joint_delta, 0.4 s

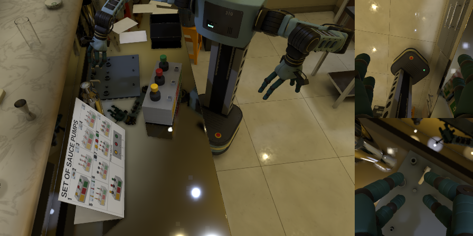R joints 111 77 -112 95 -103 66 -48, 551 -470 194, 43 -16 -89, -36 -93 -1, 25, tips 18 -21 131, 19 21 131, -19 21 131, -19 -21 131. L joints 126 72 -100 99 -75 112 -15, 422 379 338, 0 0 -100, 73 -69 0, 112, tips 19 66 131, 19 -66 131, -19 -66 131, -19 66 131. Torso joints 689. Base. Camera 1162 379 1000, -52 -31 -80, -51 86 0

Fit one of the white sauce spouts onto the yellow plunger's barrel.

R379352472279427455788499t500500500i500500500m500500500r500500500 L500501500501500501500500 B500500500
